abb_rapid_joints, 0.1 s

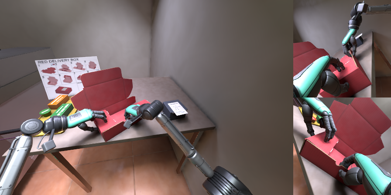R joints 35 15 -32 111 23 -74 8, 535 -8 874, 17 11 -98, 82 53 20, 0, tips 18 53 119, 26 63 125, 7 63 124, -10 43 56, -22 42 51. L joints 19 22 2 109 74 -72 -47, 519 148 892, 27 -42 -87, -46 73 -50, 41, tips 15 -22 124, 24 -77 125, 6 -79 125, -10 -40 66, -21 -39 60. Torso joints 219. Base. Head -10 26. Camera 156 -16 1287, 81 -16 -56, -18 -98 3
T_ROB_R: MoveAbsJ [34.5,14.7,-31.7,110.6,22.6,-74.5,8.3], vmax, fine, tool0;
T_ROB_R: g_MoveTo 0.0;
T_ROB_R: Set_thumb [18.4,52.6,119.5];
T_ROB_R: Set_index [25.5,62.9,125.5];
T_ROB_R: Set_middle [7.3,63.3,123.6];
T_ROB_R: Set_ring [-10.1,43.2,56.0];
T_ROB_R: Set_little [-22.1,42.1,51.1];
T_ROB_L: MoveAbsJ [19.5,22.0,2.1,108.7,73.7,-72.1,-46.6], vmax, fine, tool0;
T_ROB_L: g_MoveTo 41.2;
T_ROB_L: Set_thumb [15.2,-21.6,124.3];
T_ROB_L: Set_index [23.8,-76.8,125.5];
T_ROB_L: Set_middle [6.2,-78.7,124.9];
T_ROB_L: Set_ring [-9.6,-40.3,65.8];
T_ROB_L: Set_little [-21.4,-39.0,59.7];
Set_torso [218.7];
Set_base [0.0,0.0,0.0];
Set_head [-10.2,25.7];

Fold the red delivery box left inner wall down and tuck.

T_ROB_R: MoveAbsJ [34.3,14.7,-32.3,109.2,22.6,-74.5,8.1], vmax, fine, tool0;
T_ROB_R: Set_thumb [20.5,78.6,102.4];
T_ROB_R: Set_index [20.2,41.9,116.5];
T_ROB_R: Set_middle [5.6,46.1,115.7];
T_ROB_R: Set_ring [-10.3,42.6,56.5];
T_ROB_R: Set_little [-21.8,42.1,51.1];
T_ROB_L: MoveAbsJ [24.0,24.7,-2.6,107.9,68.2,-76.0,-40.0], vmax, fine, tool0;
T_ROB_L: g_MoveTo 33.8;
T_ROB_L: Set_thumb [15.2,-26.2,123.3];
T_ROB_L: Set_index [23.8,-72.8,125.5];
T_ROB_L: Set_middle [6.3,-75.6,124.8];
T_ROB_L: Set_ring [-9.6,-40.3,64.3];
T_ROB_L: Set_little [-21.4,-39.0,58.2];
Set_torso [217.8];
Set_base [0.1,-0.1,0.0];
Set_head [-10.0,25.8];
